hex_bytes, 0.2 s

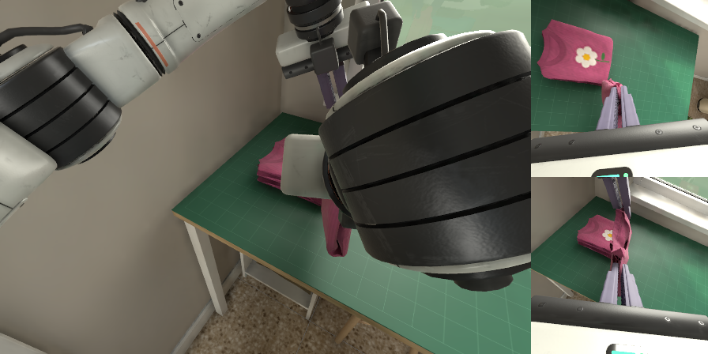R 110 225 252, 21 67 72, 97 -7 -21, 7. L 140 220 415, 41 90 18, 91 -37 -19, 7. Base. Head 0 42. Camera 1259, 0 67 74, 100 0 0

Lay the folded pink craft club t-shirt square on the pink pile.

800800800800800800F48800800800800800800F498C07F37CD800800
